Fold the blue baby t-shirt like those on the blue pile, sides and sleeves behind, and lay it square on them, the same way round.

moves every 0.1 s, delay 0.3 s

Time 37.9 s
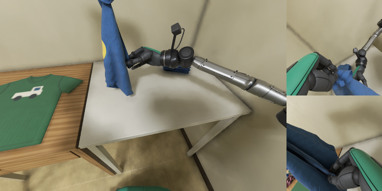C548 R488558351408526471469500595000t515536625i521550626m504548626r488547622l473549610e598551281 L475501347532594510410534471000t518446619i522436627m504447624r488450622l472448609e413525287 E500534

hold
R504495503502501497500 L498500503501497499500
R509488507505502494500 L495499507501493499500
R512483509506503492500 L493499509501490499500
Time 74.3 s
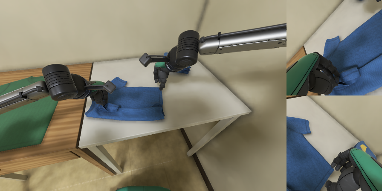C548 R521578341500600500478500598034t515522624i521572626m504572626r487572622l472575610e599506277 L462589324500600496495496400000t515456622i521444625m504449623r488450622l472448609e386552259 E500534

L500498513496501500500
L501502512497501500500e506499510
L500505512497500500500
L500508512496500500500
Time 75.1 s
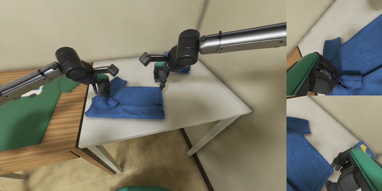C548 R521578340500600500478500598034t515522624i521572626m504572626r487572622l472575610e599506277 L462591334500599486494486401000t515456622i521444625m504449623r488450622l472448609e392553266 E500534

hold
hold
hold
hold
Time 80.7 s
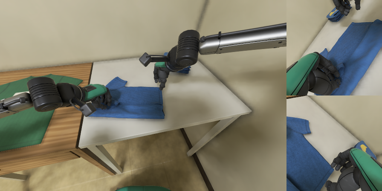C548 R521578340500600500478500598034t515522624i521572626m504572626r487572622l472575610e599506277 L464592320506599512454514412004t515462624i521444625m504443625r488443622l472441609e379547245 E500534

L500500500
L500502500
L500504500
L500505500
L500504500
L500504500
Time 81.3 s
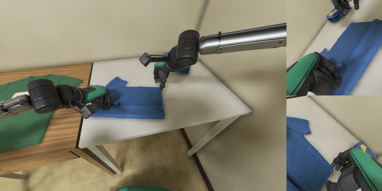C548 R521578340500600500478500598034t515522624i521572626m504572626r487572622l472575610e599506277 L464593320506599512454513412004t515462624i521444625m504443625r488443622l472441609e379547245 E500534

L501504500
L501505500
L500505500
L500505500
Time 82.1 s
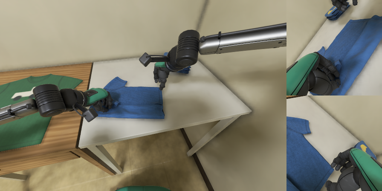C548 R521578340500600500478500598034t515522624i521572626m504572626r487572622l472575610e599506277 L464597320506599512454513412004t515462624i521444625m504443625r488443622l472441609e379548245 E500534

hold
hold
Lt499501501
hold
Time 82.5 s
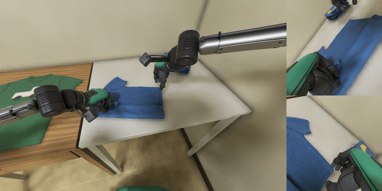C548 R521578340500600500478500598034t515522624i521572626m504572626r487572622l472575610e599506277 L464597320506599512454513412004t515462624i521444625m504443625r488443622l472441609e379548245 E500534

Lt499502501i500499500m500499500r500499500l500499500
Lt500505500i500497500m500497500r500497500l500496500
L501500502500501499500t500503500i500499500m500499500r500499500l500499500
L501500503t500508500i500495500m500495500r500495500l500495500
L502500503t500505500i500498500m500499500r500498500l500498500
L502500503t500509500i500494500m500494500r500494500l500494500
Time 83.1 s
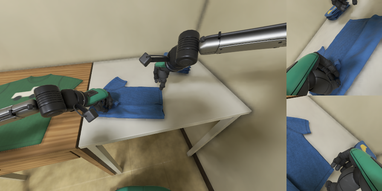C548 R521578340500600500478500598034t515522624i521572626m504572626r487572622l472575610e599506277 L464597321506599512454513412007t515464624i521442625m504442625r488441622l472439609e379549245 E500534

L502500503498500501500t500506500i500498500m500498500r500498500l500498500
L501500503t500509500i500494500m500494500r500494500l500494500
L502500503498501501500t500506500i500498500m500498500r500498500l500499500
L502500503498500501500t501510500i500493500m500494500r500494500l500494500
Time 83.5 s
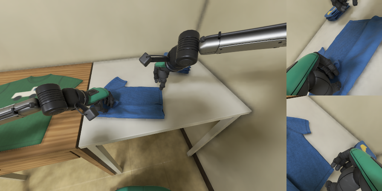C548 R521578340500600500478500598034t515522624i521572626m504572626r487572622l472575610e599506277 L465597322507599512453513413017t515470624i521438625m504438625r488437622l472435610e380549247 E500534

L501500503498500501500t501506500i500498500m500498500r500498500l500498500
L501500503499500501500t501510500i500493500m500493500r500493500l500493500
L502500503499500501500t500506500i500497500m500497500r500497500l500497500
L502500503t500509500i500493500m500493500r500493500l500493500
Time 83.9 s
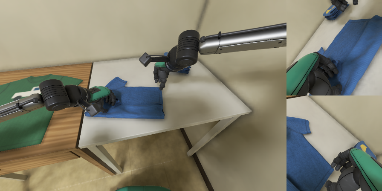C548 R521578340500600500478500598034t515522624i521572626m504572626r487572622l472575610e599506277 L466597323505600508453510412030t515478624i521432625m504433625r488432622l472430610e381551249 E500534

L502500503t500505500i500497500m500497500r500497500l500497500
L501500503499500500500t500508500i500494500m500493500r500493500l500493500
L501500502t500504500i500498500m500497500r500498500l500498500
L502500502499500501500t500508500i500494500m500493500r500494500l500494499
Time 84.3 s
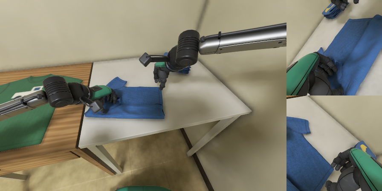C548 R521578340500600500478500598034t515522624i521572626m504572626r487572622l472575610e599506277 L466597324504600507453508412044t515485624i521426625m504427625r487426622l472424610e382552251 E500534

L502500503t500504500i500498500m500498500r500498500l501498499
L502500503t500507500i500493500m500494500r500493500l501495500
L501500503t501503500i500497500m500498500r500497500l500497500
L501500503500500500500t501506500i500493500m500493500r500493500l500494500
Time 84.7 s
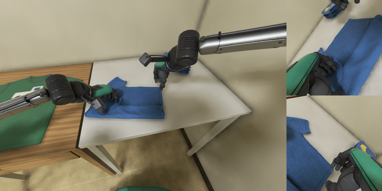C548 R521578340500600500478500598034t515522624i521572626m504572626r487572622l472575610e599506277 L467597326503600505453506412057t515492624i521421625m504420625r487420622l472418609e383553253 E500534

L501500503t500503500i500498500m500498500r500498500l500498500
L502500503499500500500t500506500i500494500m501493500r500494500l500495499
L502500503t500502500i500498500m501498500r500498500l500499500
L501500503t500506500i500493500m500493500r500494500l500494498
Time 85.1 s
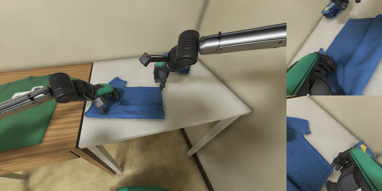C548 R521578340500600500478500598034t515522624i521572626m504572626r487572622l472575610e599506277 L467597327503600505453506412066t516496624i521415625m503415625r487415622l472412609e384553254 E500534

L501500502
L501500502l500497499
L501500501t500501500l500499500
L501496501
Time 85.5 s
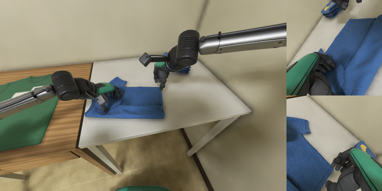C548 R521578340500600500478500598034t515522624i521572626m504572626r487572622l472575610e599506277 L468597328503600504453505412078t515502624i521409625m504409625r487409622l472407608e385554256 E500534

L501490501t500497500i500501500m500501500r500502500l500502501
L501485501t500491501i499504500m500502500r500505500l500505502
L501484502t500485501i499507500m500504500r500505500
L499485507499498501500t500484501i500508500m500505500r500505500l500505501
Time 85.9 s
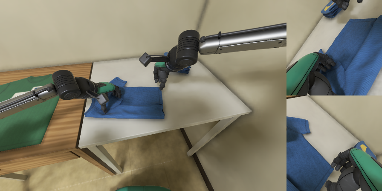C548 R521578340500600500478500598034t515522624i521572626m504572626r487572622l472575610e599506277 L468596328503600504453505412080t515503624i521408625m504408625r487408622l472406607e385554256 E500534

L497487516499496501500t500498500i500503500m500505500l500504500
L496488523499494501500t500499499i500505500m500505500r500505500l500503500
L496488524499494500500t499499499i500505500m500505500r500505500l500504500
L496487524499493500500m500505500r500505500l500504500
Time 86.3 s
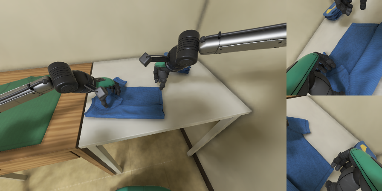C548 R521578340500600500478500598034t515522624i521572626m504572626r487572622l472575610e599506277 L468590331502600504454504411059t515488625i521415625m504412625r487414622l472413610e387553259 E500534

L495488524499493501500t500499500i500501500m500501500
L495488524499493501500t501493500i500504500m500502500
L495488523499493501500t500498500i500501500m500502500
L497491517499495500500t500495500i500503500e508494512
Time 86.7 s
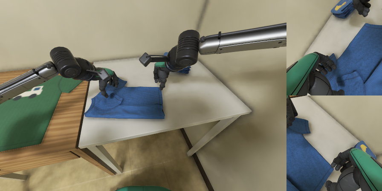C548 R521578340500600500478500598034t515522624i521572626m504572626r487572622l472575610e599506277 L467585341501600502463502407053t515487624i521420625m504418625r487419622l472418609e391553266 E500534

L499495508t500502500i500499500
Lt500502500
L500500499
Rt500501500i500498500m500499500r500499500 Lt499500500i500501500r500501500
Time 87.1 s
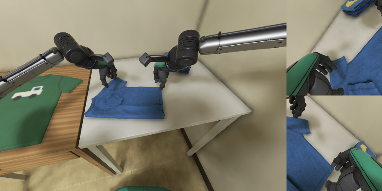C548 R521578340500600500478500598034t515522624i521572626m504572626r487572622l472575610e599506277 L465581349501600500470500405047t515483624i521422625m504420625r487420622l472418609e394551270 E500534

R501502504500501501500t500504499i500497499m500498499r500498500l500497500 L500502507500499500500t500495500i500505500m500506500r500505500l500506500
R501506509t500509498i500495499m500497499 L500504517500497499500m500511500l500510500
R502508513499502502500t500501500i500499500m500499500 L501505525499495498500i500505500m500505500r500505500l500504500
R502509515499502503500 L501506527499495498500t500496500i500505500m500505500r500506500l500504500
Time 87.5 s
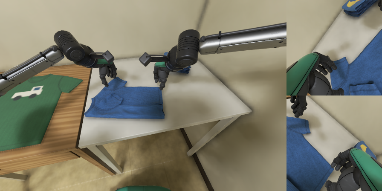C548 R521578340500600500478500598033t515523624i521571626m504571626r487572622l472574610e599507277 L465581349501600500470500405049t515485624i521422625m504420625r487421622l472419609e395551271 E500534

R502509515500502503500 L501506527500495498500i500505500
R502509514500502503500 L501505527500495498500t500496500i500503500
R502508514500503502500 L501505527500495498500t500498500
R501508514500503502500 L501505526500495498500t500492498i500504499m500502499
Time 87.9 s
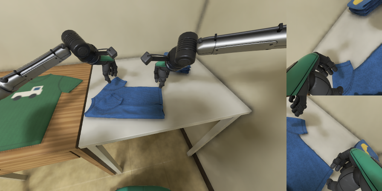C548 R522582346497600499481500598029t515525624i521569625m504570625r487570622l472572610e598510279 L465583359503600499476499403035t515479624i521429625m504429625r487428622l472426609e401553276 E500534

R501509512500502502500e495505504 L501508521500496499500t500498500i500501500m500501500
R501511508e496502503 L501509513i500499500m500500501
R500511505e497504503 L501511508t500503501m500499500
R500511504e497507504 L500511506m500499500
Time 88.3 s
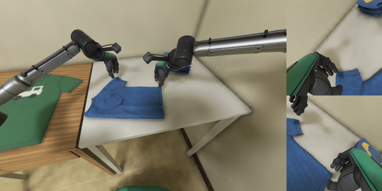C548 R522585352494600499485500599029t515525624i521569625m504570625r487570622l472572610e596512282 L466586370506600498483499401027t515474624i521433625m504431625r487430622l472428609e407554281 E500534

R500511504e497507504 L500512506
R500512504e497504503 L500512506
R500510503 L501510504
hold
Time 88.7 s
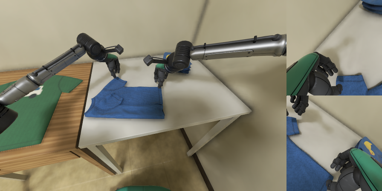C548 R522590355493600499485500599029t515525624i521569625m504570625r487570622l472572610e595515283 L466590374506600498484499401030t515476624i521431625m504431625r487430622l472428609e410555282 E500534

hold
hold
hold
hold
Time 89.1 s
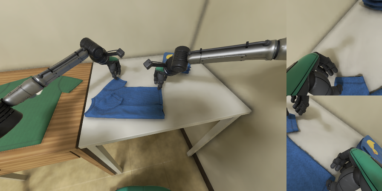C548 R522593355493600499485500599029t515525624i521569625m504570625r487570622l472572610e594515284 L466594375506600498484499401030t515476624i521431625m504430625r487430622l472428609e411556282 E500534

R500502500 L500502500
R499505500 L499505500
R499506500 L499507500
R499506500 L500506500
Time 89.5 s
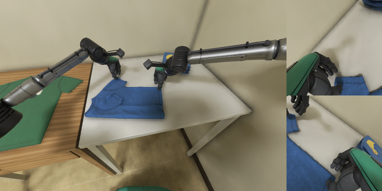C548 R522594355493600499485500599029t515525624i521569625m504570625r487570622l472572610e594516284 L466594375506600499484500401030t515476624i521431625m504430625r487430622l472428609e411556282 E500534

hold
hold
hold
hold
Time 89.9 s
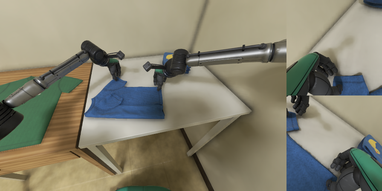C548 R522596356493600499485500599029t515525624i521569625m504570625r487570622l472572610e593517285 L466596375506600498484499401030t515476624i521431625m504430625r487430622l472428609e411557282 E500534

hold
R500500500 L500501500
R500501500
R500502500 L500502499
R500502500 L500502499
R500502500 L500503500
R500502499 L500502500
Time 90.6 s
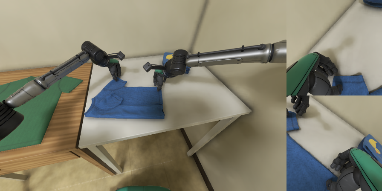C548 R522596356493600499485500599029t515525624i521569625m504570625r487570622l472572610e593517285 L466596376506600498484499401030t515476624i521431625m504430625r487430622l472428609e411557282 E500534

R500502499t500502500i500499500m500499500r500495500l500495500 L500502499t500498500i500501500r500505500l500505500
R500502498t500508498i500495499m500497499r500493500l500494500 L500502498t500492498i500504499m500502499r500506500l500506500
R500502498t500503500i500497500m500496500r500497500l500497500 L500502498t500496500i500504500m500504500r500503500l500503500
R500502498t500504499i500497499m500498499r500497500l501497500 L499502498t500495499i500502500m500502500r500502500l500502500
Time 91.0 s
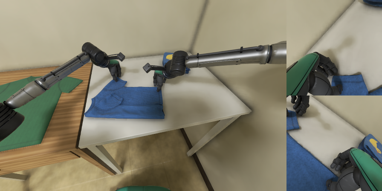C548 R522597356493600499485500599029t515525624i521569625m504570625r487570622l472572610e593518285 L466598375506600498484499401030t515476624i521431625m504430625r487430622l472428609e411557282 E500534

R501501498t501508498i500496499m500498499r500498500 L499502498t501489498i500505499m500503500r500502500l500502500
R501502497t501516496i500491498m500496499r500497500l500497500 L499502497t502482495i500509498m500505499r500503500l500503500
Rt501515495m500496499 Lr500503500
R500501498t501511497i500494499m500496500r500498500l500498500 L499502497t501490497i500506499m500505499r500503500l500503500
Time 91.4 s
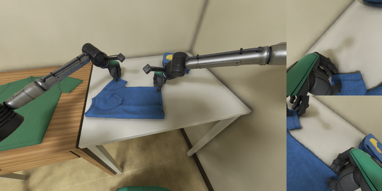C548 R522598355493600499485500599020t515530623i521565625m504567625r487564622l472566610e593518285 L466598375506600499484500401021t515470623i521434625m504433625r487435622l472433609e410558282 E500534

R500501497i500496499m500496500r500497500l500497500 Lt500495498i500505499m500504499r500504500l500504500
R500501497t500504499r500497500 L500502497t500495498
R500502497t500505499i499494499m500496500r500497500l500497500 L500502497t500494498i500506498m500503500r500503500l501503500
Ri499494498r500497500 L500502497
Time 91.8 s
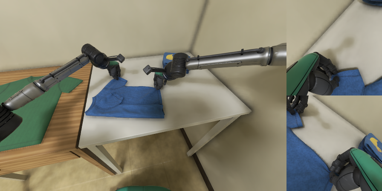C548 R522598354493600499485500599001t516544620i521558624m504562624r487561622l472563610e594518285 L466598374506600499484500401001t517456620i521441624m504439623r487439622l472437609e410558281 E500534

R501502497t500506498i499493498m500497500l500497500 L500502497t500493498i499507498m500502500r500502500l500502500
R501502496t501507498i500492498m500497500r500497500 L500502497m500502500
Rl500498500 L500503497
Rt501508497r500498500l500498500 L499503498t501492497i500509498m500502500r500502500l500502500
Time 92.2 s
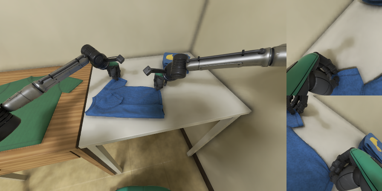C548 R522598353493600499485500599000t516545620i521558624m504558623r487558622l472560610e594518284 L466598373506600499484500401000t517455620i521441624m504442623r487442622l473440609e409558280 E500534

Rt501509497i499490497m500497500r500498500l500497500 Lm500502500
Lm500503499
Rr500498500 Lt501491496i499510496r500502500l500501500
Rt501510496i500489496m500497499r500498500l500499500 Lm500503499l500501500
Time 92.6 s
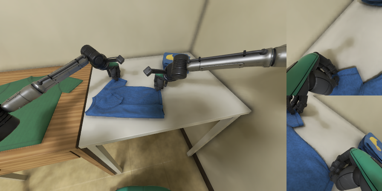C548 R522598353493600499485499599000t516545621i521558625m504556624r487555622l472557610e595518284 L466598373506600499484500401000t516455621i521441625m504443624r487444622l472442609e408558280 E500534

Rt501511496l500499500 Li499510497
Li500510497
Ri499489496r500499500
R500502499t501511495m500497499l501499500 L500502499t501490496l500501500
R500499498 L500498497
R499496497 L500493496
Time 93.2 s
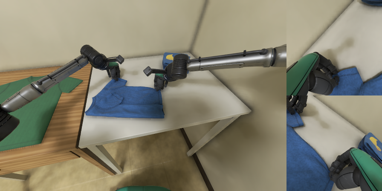C548 R522598353493600499485500599000t516545622i521557625m504555624r487552622l472554610e595518284 L466598373506600499484500401000t517455621i521441625m504445624r487446622l472444609e408558280 E500534

R499494497 L501489496i499511496
R499492496 L501487496
R499491496 L501487495
R499492497 L500489496
L500493498
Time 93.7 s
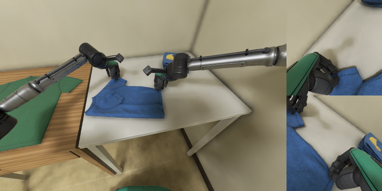C548 R522596351493600499485500599000t516545622i521557625m504555624r487552622l473553610e596517283 L466595371506600499484500401000t517455621i521441625m504445624r487446622l472445609e407557279 E500534

hold
hold
hold
hold
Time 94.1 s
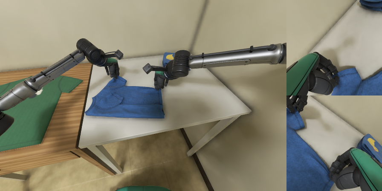C548 R522594350493600499485500599000t516545622i521557625m504555624r487552622l473553610e596516283 L466592370506600499484500401000t517455621i521441625m504445624r488446622l472445609e407556279 E500534

R500498498503500501500 L500493494501500499500
R500496496505500501500 L500486487502500498500
R501495494506500502500 L499482484503500497500
R501496494506500502500 L499482483
R501497495506499502500 L500482484502500498500
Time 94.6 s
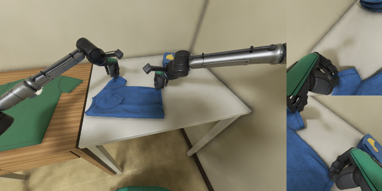C548 R522594350492600501485497599000t516545622i521557625m504555624r487552622l473553610e597516282 L466590368507600499484501401000t517455621i521441625m504445624r487446622l472445609e405556278 E500534

R500497495506499502500 L500483484502500498500
R500497495506500502500i499489496 L500488483502500497500
R500498494506500501500e506501496 L500492482502500498500
R500499495506500501500 L500494482502500498500
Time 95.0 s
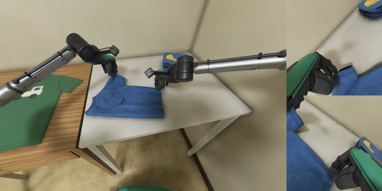C548 R522592348490599510484488598000t516545622i521557625m504555624r487552622l473553610e601517280 L466582362510599503484505401000t517455621i521441625m504445624r487446622l472445609e399555274 E500534

R500499495506500501500m500497499 L500495482e488496488
R500499495506500502500 L500495482502501498500
R500499494506500502500r500499500 L500494481
R500500494506500502500i500488496 L500495481502500499500
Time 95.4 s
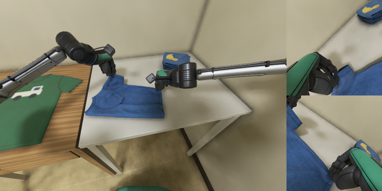C548 R522591346488598519485480597000t516545622i520557625m504555624r487552622l473553610e603518278 L466579354513599507485509402000t517455621i521441625m504445624r488446622l472445609e395554269 E500534

R500499495506500501500 L500495482502500499500
R500500495505500501500l500499500 L500499483502500498500
R500501495505500501500t502512495m501497499 L499503483
R500501495505500502500 L499506483501500498500
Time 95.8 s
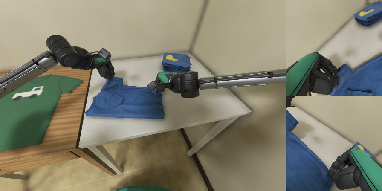C548 R522591345485595527485471594000t516545622i521556625m504554624r487551622l473553610e606522277 L466577347515598510484512402000t517455621i521441625m504445624r488446622l472445609e390553264 E500534

R499501495504499502500 L500506483
R500501495504499501500 L500506483501501499500
R500501495505500501500m500496498 L500505483502501499500
R500502495505500501500 L500506483502500498500
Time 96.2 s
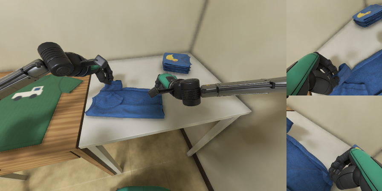C548 R521591343483592534486463592000t516545622i522555625m504554624r487551622l473552610e608525276 L466579339518598512485515402000t517455621i521441625m504445624r487446622l472445609e386553258 E500534

R500501495505500501500 L500506484501500498500
R500502495504500502500 L500509486501500498500
R500503495503500502500 L500511487501500498500
R500503496503499501500 L500513488
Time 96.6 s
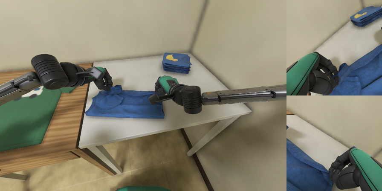C548 R521592341482590541486457589000t516545622i522555625m504554624r487551622l473552610e609528275 L466581332520597514484518403000t517455621i521441625m504445624r487446622l472445609e383552253 E500534

R500502495503499501500 L500513488501501499500
R500502495503500501500 L500513488502501498500
R500503496503500501500 L500511489
R500502497 L500507493501500499500
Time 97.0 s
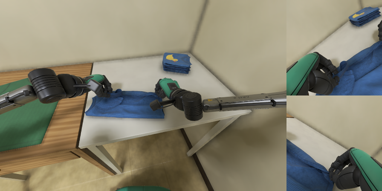C548 R521593340480588544486453587000t516545622i522555625m504554624r487551622l473552610e610530274 L466586328522596515485519403000t517455621i521441625m504445624r488446622l472445609e381551248 E500534

Re501498500
hold
hold
hold
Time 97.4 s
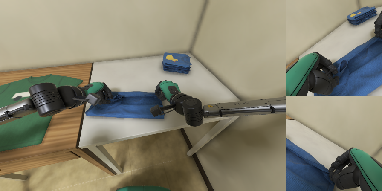C548 R521594338479586547486450586000t516545622i522555625m504554624r487551622l473552610e611531274 L466589324524596517484521404000t517455621i521441625m504445624r488446622l472445609e379551244 E500534

hold
R500501498 L499502496
R500502496 L499504493501500500500
R500502494 L499505491
R500502493 L499504491502500499500
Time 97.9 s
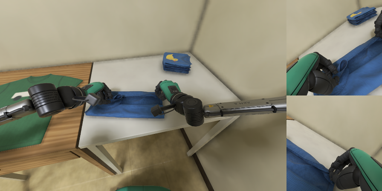C548 R521593338479586547486450586000t516545622i522555625m504554624r487551622l473552610e610531274 L466589324524596517484521404000t517455621i521441625m504445624r488446622l472445609e379550244 E500534

R500502493500500501500 L499505490
R500502494 L499505491501500500500
L500503494
hold
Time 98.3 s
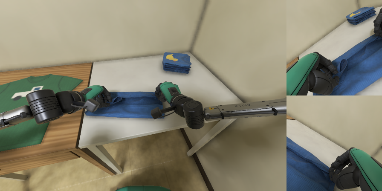C548 R521594335479586547486450586000t516545622i522555625m504554624r487551622l473552610e611532273 L466592320525595519485524404000t517455621i521441625m504445624r487446622l472445609e378548240 E500534

hold
hold
hold
R500500499499500500500 L500499500497499501500t500491497i500510497l500499500
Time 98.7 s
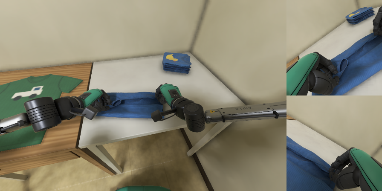C548 R521595335478586547487450586000t516545622i522555625m504554624r487551622l473552610e611532273 L466592319524595520484524404000t517455621i521441625m504445624r488446622l472445609e377548239 E500534

R500500498498500499500 L500499500494498502500t499500500i500503499m500497501r500495500l500494500
R500500498498500499500 L500499500493498503500t499513503i500495500m500490502r500492499l500491500
R500500498498500499500 L501499499493498503500t498519503i500490500m500488502r500487500l501490500
R500499498498500500500 L501499498493498503500t499518503m500491501l500492500
R500499498498500500500 L501499498493498503500t500510501r500493500l500493500e506503513
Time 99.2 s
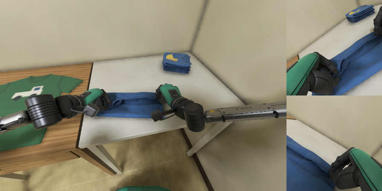C548 R521595334479587545486452586000t516545622i522555625m504554624r487551622l473552610e611532273 L465592319522596515486518403000t516456622i521442625m504443624r487444622l472441609e378549242 E500534

R500499499498500500500 L500499499492498503500
R500500498497500499500 L501499499492498503500
R500500498497501499500 L501500499493498503500
L501500499493498503500
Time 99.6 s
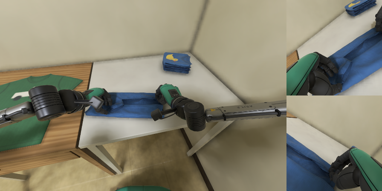C548 R521595333479588543486454588000t516545622i522555625m504554624r487551622l473552610e611531273 L466592318518598506488508401027t515475625i521432625m504432626r487432622l472431609e380551247 E500534

R500499499499500500500 L502500497494498503500
L502501494495498502500
L503502493495497502500
L502502493495497502500
